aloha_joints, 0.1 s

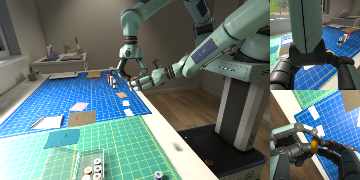R joints -43 72 -42 66 5 70 20, 681 41 125, 0 0 -100, 87 -50 0, 15, tips 0 -20 158, 15 17 160, -15 17 160. L joints 32 68 33 123 0 -61 50, 675 42 103, 81 -47 -35, -50 -87 -1, 31, tips 0 26 176, 15 -27 178, -15 -27 178. Torso joints 532. Camera 858 729 344, -25 -90 -36, -96 28 -2
[0.551, 1.182, 0.577, 2.147, -0.006, -1.063, 0.871, 0.20, 0.000, 0.026, 0.176, 0.015, -0.027, 0.178, -0.015, -0.027, 0.178, -0.745, 1.260, -0.730, 1.152, 0.093, 1.223, 0.349, 0.10, 0.000, -0.020, 0.158, 0.015, 0.017, 0.160, -0.015, 0.017, 0.160, 0.532]

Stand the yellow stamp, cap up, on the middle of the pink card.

[0.551, 1.184, 0.575, 2.145, -0.004, -1.061, 0.871, 0.11, 0.000, -0.003, 0.163, 0.015, -0.003, 0.169, -0.015, -0.003, 0.169, -0.743, 1.261, -0.729, 1.152, 0.095, 1.221, 0.349, 0.09, 0.000, -0.021, 0.158, 0.015, 0.017, 0.160, -0.015, 0.017, 0.160, 0.532]
